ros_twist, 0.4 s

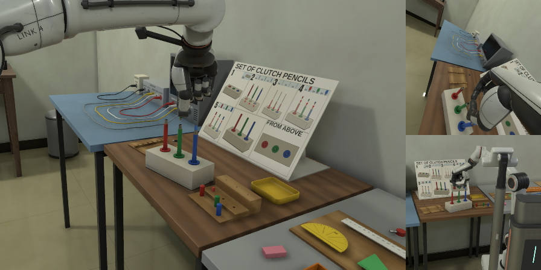R 489 326 161, -1 0 -100, 30 95 0, 0, tips 24 55 155, 27 76 157, 9 64 89, -14 61 80, -31 60 72. Camera 249 -454 388, 34 89 -32, 94 -34 6

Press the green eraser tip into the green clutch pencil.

twist: {linear: {x: -0.001, y: -0.001, z: -0.014}, angular: {x: 0.00, y: 0.00, z: 0.00}}
gripper: {position: 0.000}
thumb: {thumb_x: 0.000, thumb_y: 0.000, thumb_z: 0.000}
index: {index_x: 0.000, index_y: 0.000, index_z: 0.000}
middle: {middle_x: 0.000, middle_y: 0.000, middle_z: 0.000}
ring: {ring_x: 0.000, ring_y: 0.000, ring_z: 0.000}
little: {little_x: 0.000, little_y: 0.000, little_z: 0.000}
